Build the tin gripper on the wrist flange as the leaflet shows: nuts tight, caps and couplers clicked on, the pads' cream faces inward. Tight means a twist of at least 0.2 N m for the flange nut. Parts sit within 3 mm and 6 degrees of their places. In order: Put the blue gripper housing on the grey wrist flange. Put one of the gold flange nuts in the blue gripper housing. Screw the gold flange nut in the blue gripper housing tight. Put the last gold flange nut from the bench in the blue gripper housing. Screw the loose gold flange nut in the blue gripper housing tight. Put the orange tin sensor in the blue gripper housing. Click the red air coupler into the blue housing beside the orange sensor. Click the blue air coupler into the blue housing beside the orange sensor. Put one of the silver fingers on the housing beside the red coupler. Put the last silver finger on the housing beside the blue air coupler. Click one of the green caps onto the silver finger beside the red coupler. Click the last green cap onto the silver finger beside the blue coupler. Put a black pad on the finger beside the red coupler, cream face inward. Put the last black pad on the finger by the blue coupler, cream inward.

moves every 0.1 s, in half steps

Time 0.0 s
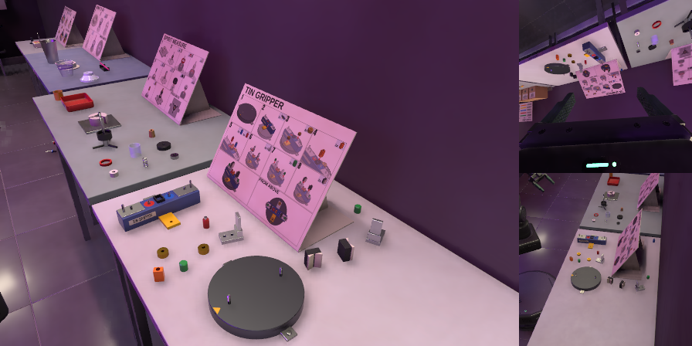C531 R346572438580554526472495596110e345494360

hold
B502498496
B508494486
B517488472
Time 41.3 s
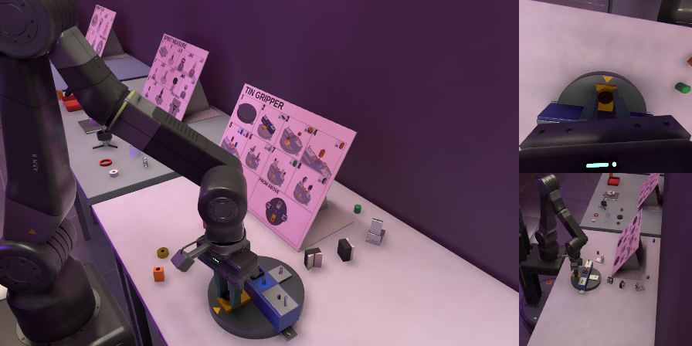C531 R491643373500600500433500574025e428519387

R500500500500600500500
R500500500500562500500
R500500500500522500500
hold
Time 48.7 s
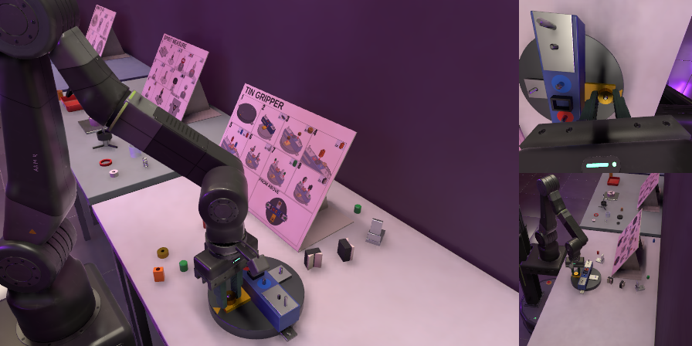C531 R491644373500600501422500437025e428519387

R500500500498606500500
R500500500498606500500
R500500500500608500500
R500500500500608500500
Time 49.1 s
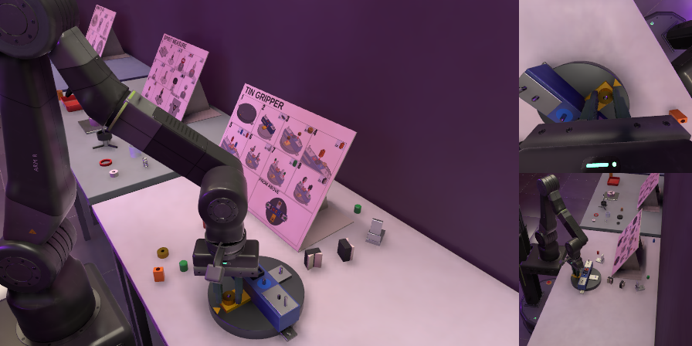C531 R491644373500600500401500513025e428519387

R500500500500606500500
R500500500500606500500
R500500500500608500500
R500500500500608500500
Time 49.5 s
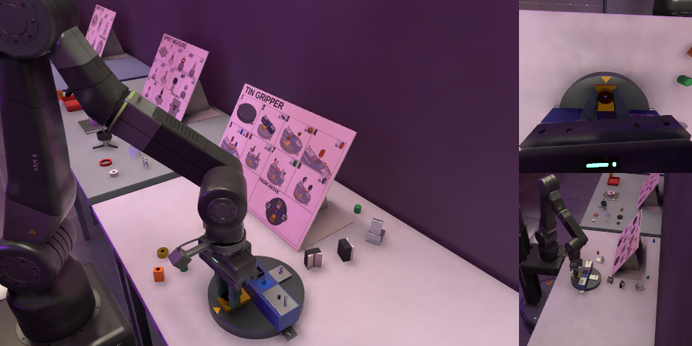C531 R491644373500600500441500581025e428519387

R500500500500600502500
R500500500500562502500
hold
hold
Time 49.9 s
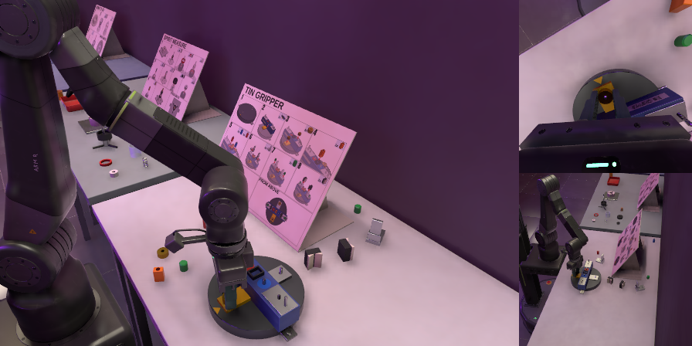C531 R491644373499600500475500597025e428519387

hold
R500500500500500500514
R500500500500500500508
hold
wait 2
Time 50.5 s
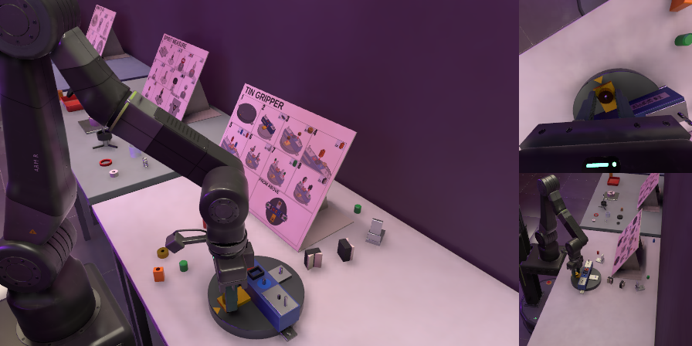C531 R491644373499600500475500597033e428519387

hold
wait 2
R498500502500476500500
R498500502500432500500
R498498500500402498500
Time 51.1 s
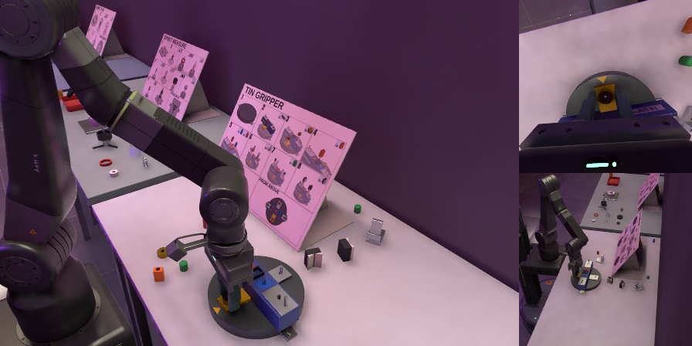C531 R491644373499600500444500583033e428519387

R498498500500394498500
R498500502500394500500
R500500502500394500500
R500498500500394500500
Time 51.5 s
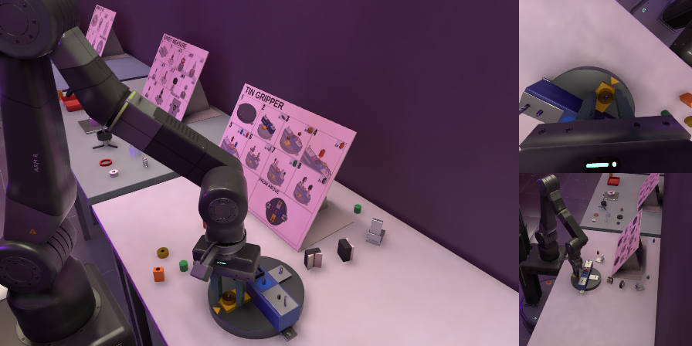C531 R491644373500600500402500518033e428519387

R498498500500392500500
R498500500500392500500
R498500502500394500500
R500500502500394500500
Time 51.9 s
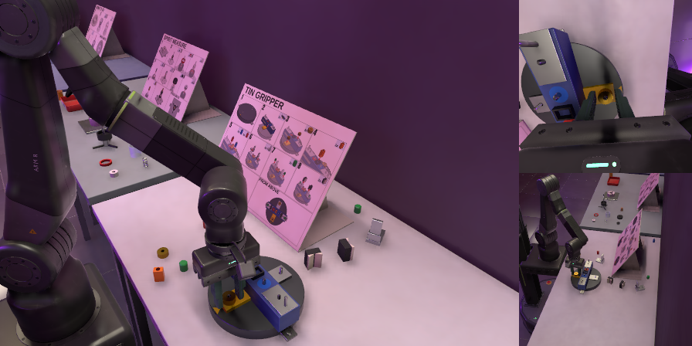C531 R491644373500600500419500441033e428519387

R500498500500394500500
R498498500500394500500
R498500500500392500500
R498500502500392500500
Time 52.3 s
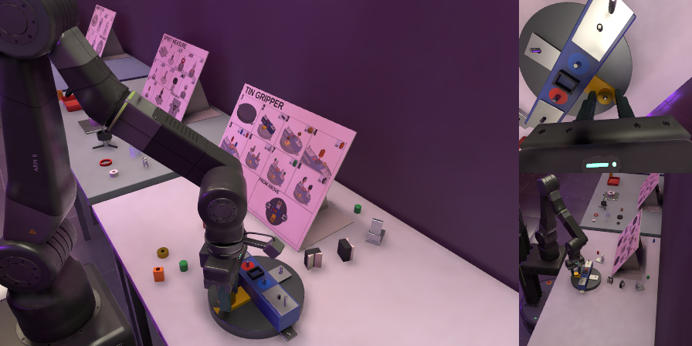C531 R491644373500600500487500401033e428519387

R500500502500394500500
R500498500500394500500
R498498500500394500500
R498500500500394500500
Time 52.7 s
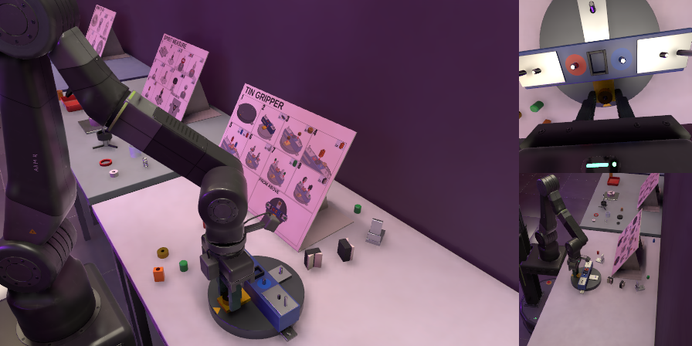C531 R491644373500600500563500422033e428519387

R498500502500392500500
R500498502500392500500
R500498502500394500500
R498500500500394500500
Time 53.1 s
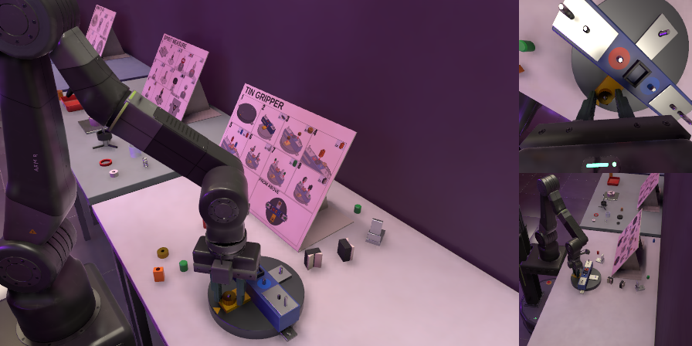C531 R491644373499600500600501492033e428519387

R498500500500394500500
R498500500500394500500
R500498502500392500500
R500498502500392500500
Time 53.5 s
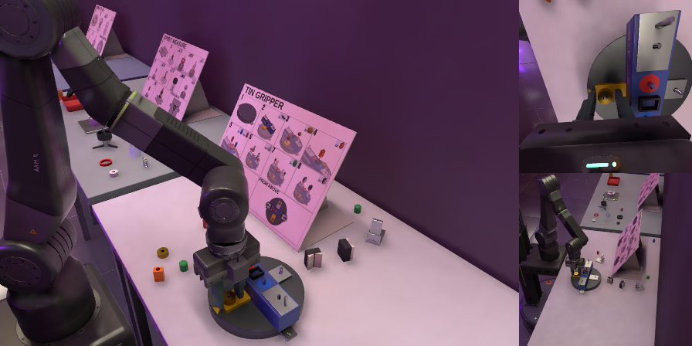C531 R491644373499600500575501567033e428519387

R498500500500394498500
R498500500500418498500
R498498500500460500500
hold
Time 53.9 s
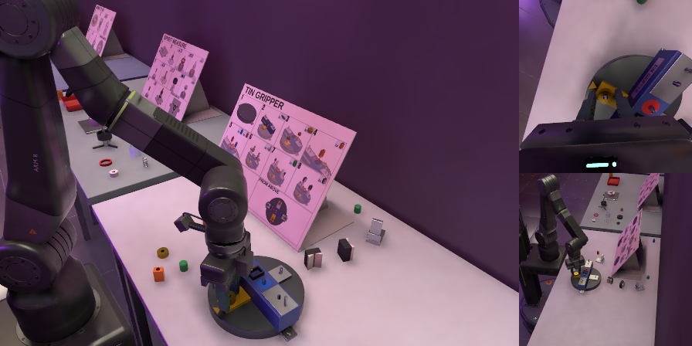C531 R491644373500600500535500594033e428519387

hold
R498500502500502500467
hold
R500500500500500500500
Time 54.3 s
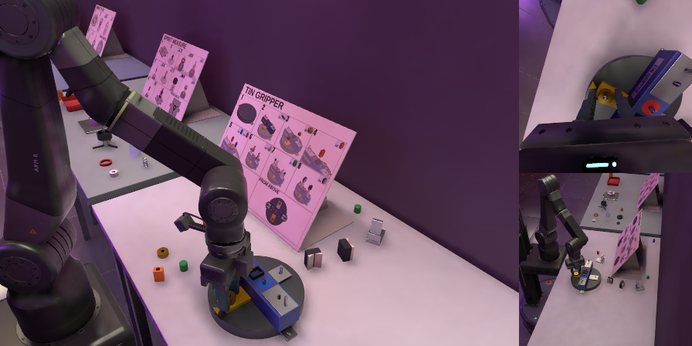C531 R491644373500600500536500593031e428519387

hold
hold
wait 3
R500498500500506500500
R500498500500542500500
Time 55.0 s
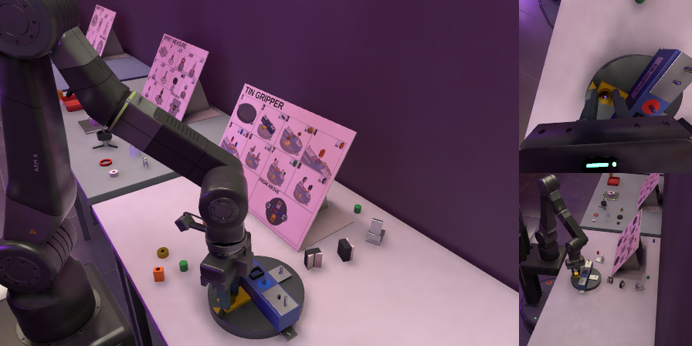C531 R491644373499600500541500591025e428519387

R500500500500580500500
R500500500500596500500
R500498500500600500500
R500500500500602500500
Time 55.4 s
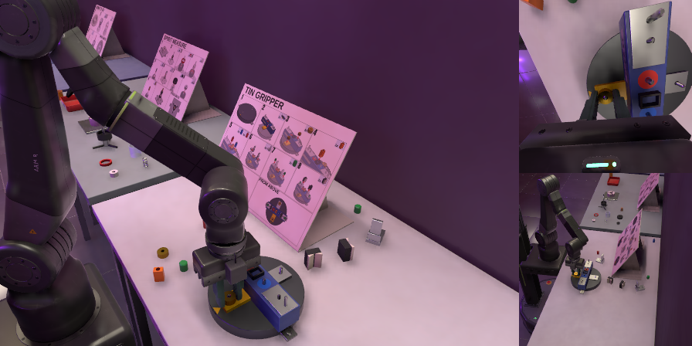C531 R491644373499600500591500542025e428519387

R500500500500602500500
R500498500498600500500
R500498500498600500500
R500498500500600500500
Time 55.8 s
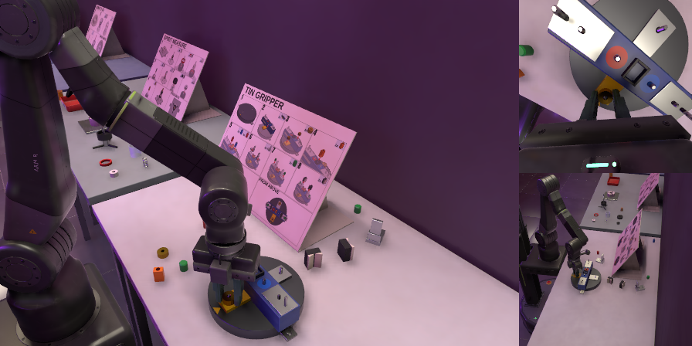C531 R491644373500600500595500467025e428519387

R500500500500600500500
R500500500500600500500
R500500500500600500500
R500500500500600500500
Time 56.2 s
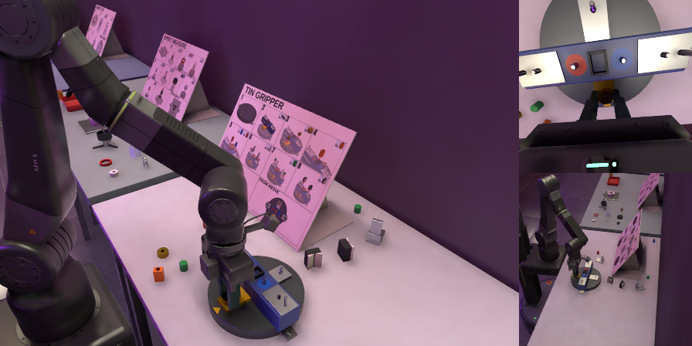C531 R491644373500600500546500411025e428519387

R500498500500600500500
R500500500500600500500
R500500500500600500500
R500500500500600502500
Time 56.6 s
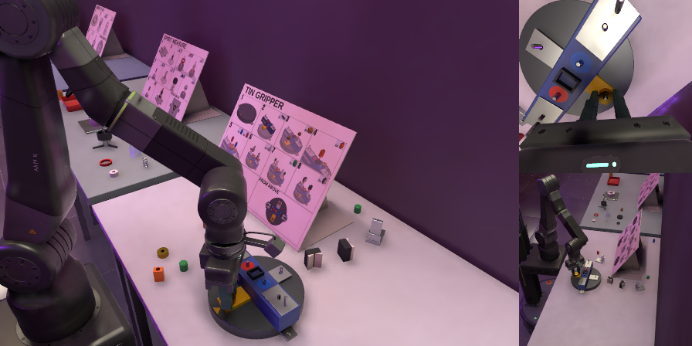C531 R491644373500600500473500404025e428519387

R500498500500600502500
R498500500498600500500
R498500502498594500500
R498500502500560500500
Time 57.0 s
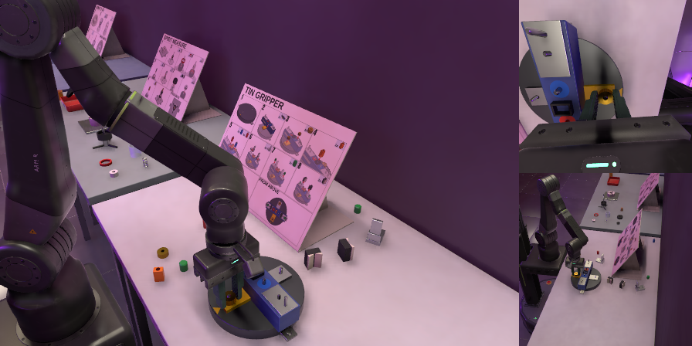C531 R491644373499600500418499442025e428519387

R500498502500524500500
hold
hold
R498498500500514500500
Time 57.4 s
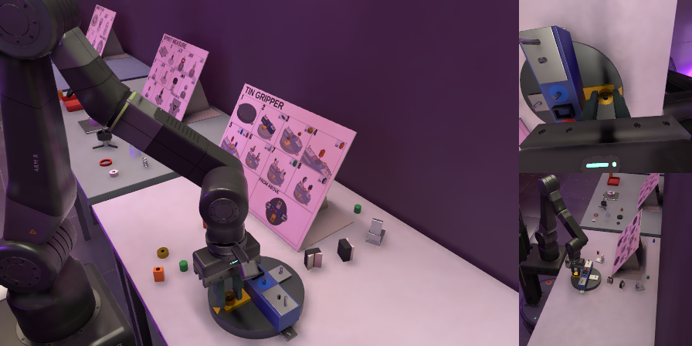C531 R491644373499600500415499447025e428519387

R498498500500526500500
R498500502500520500500
R498500502500508500500
hold
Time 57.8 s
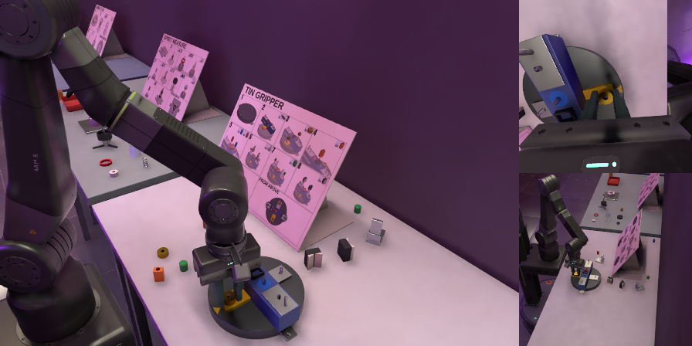C531 R491644373500600500409500458024e428519387

hold
R500500502500500500514
R500500502500500500509
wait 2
R498498500
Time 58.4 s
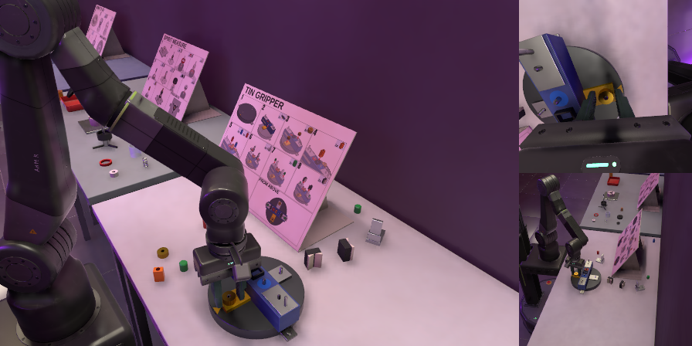C531 R491644373499600500409500458033e428519387

R498498500
hold
hold
R498480502498500498500
R493462503499496494500
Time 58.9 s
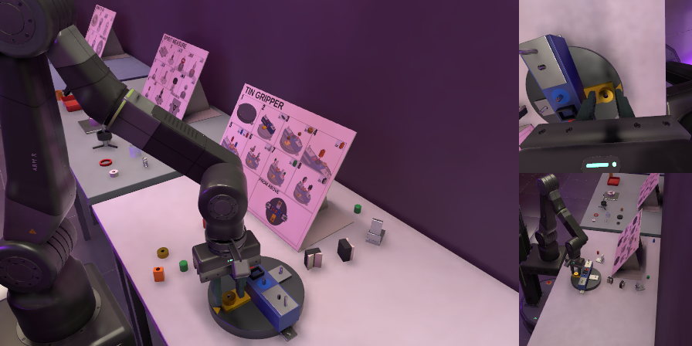C531 R491641374501600500410500457033e427519387

R476460510499490486500
R458472517496482477500
R443484522495476475500
R436494527494474477500
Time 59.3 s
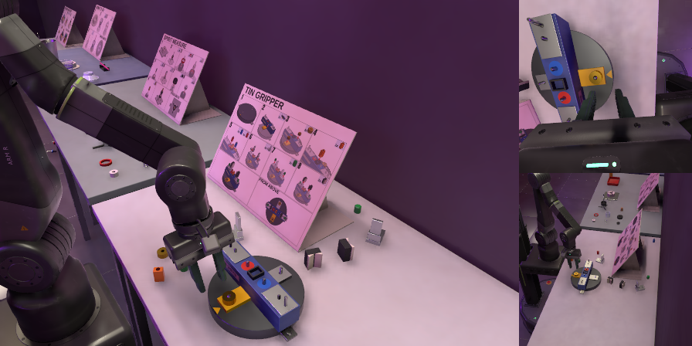C531 R481636377517599498418513444033e407515386

R429500533495470483500
R425504541496466491500
R428506550496464497500
R434508559498464500500
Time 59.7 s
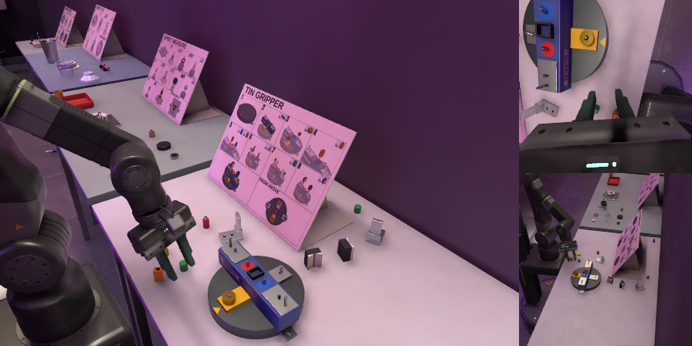C531 R466637387524597500436516425033e388516382

R442508571500464502500
R451508576501464506500
R459508576499468514500
R464510573498472522500
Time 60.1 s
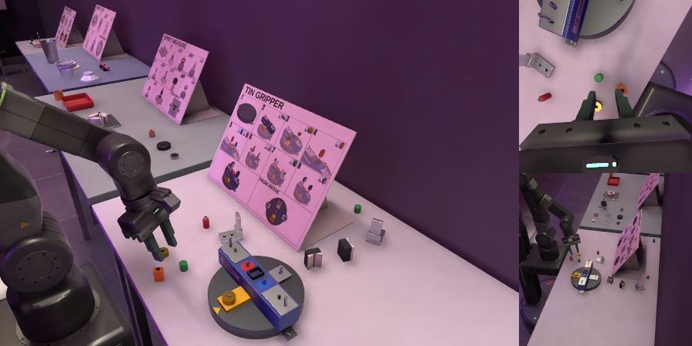C531 R455639402517598504456511411033e384517375

R469516565495476526500
R473522556493480525500
R481528537494486519500
R490528521495492513500
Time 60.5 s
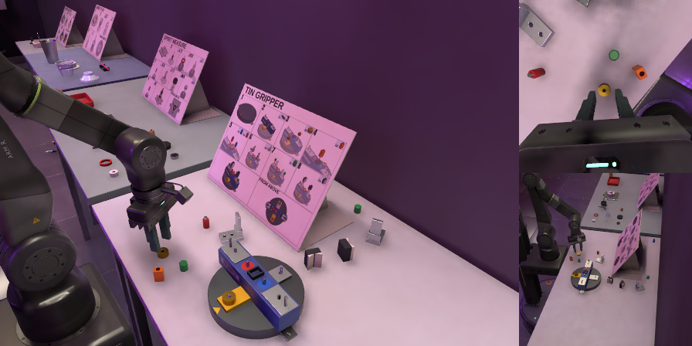C531 R450644412502600501467501406033e395515382

R497518507
hold
hold
hold
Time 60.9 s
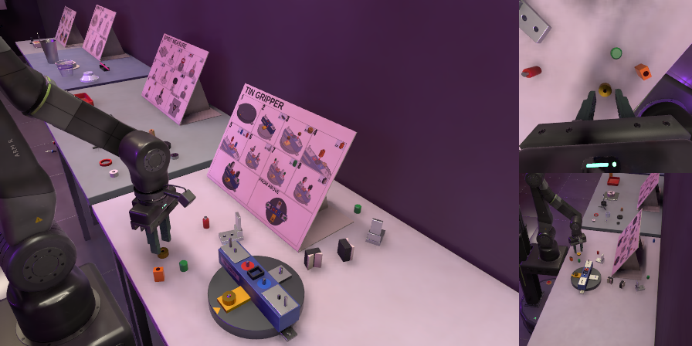C531 R450645413500600500468500405033e399515385

hold
hold
hold
R502500500
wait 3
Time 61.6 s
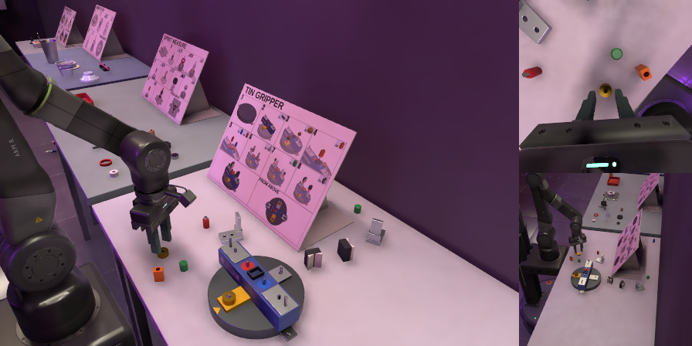C531 R450645413500600500468500405033e399515385

R500514500500500500505
R500526500
R500528500
R500524500
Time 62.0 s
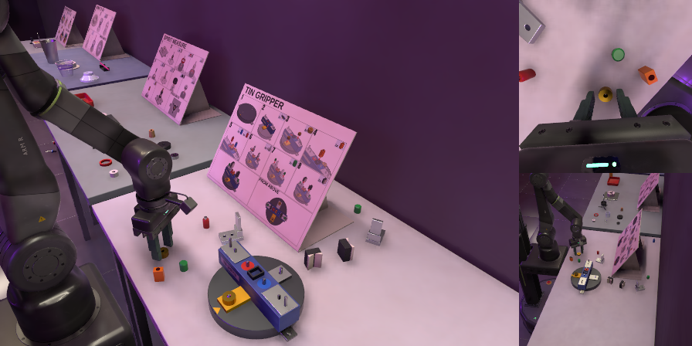C531 R450650413500600500468500405038e403515390

R500514500
hold
hold
hold
hold
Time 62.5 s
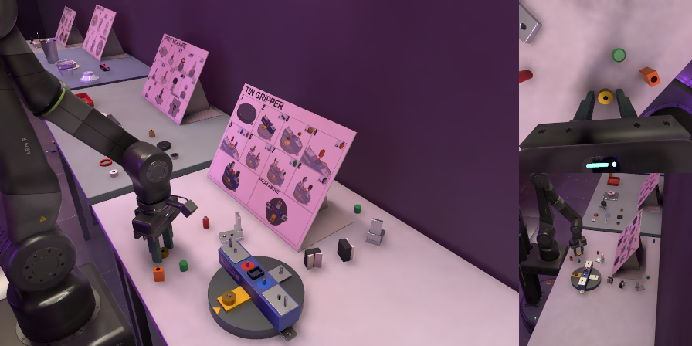C531 R450652413500600500468500405038e405515391

R500500500500500500462
hold
hold
hold
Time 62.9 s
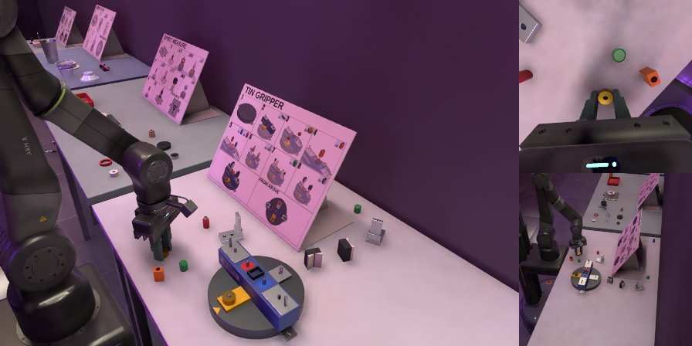C531 R450652413500600500468500405025e405515391

hold
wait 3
R500478500500498500500
R502456500500494500500
R507434497500488500500
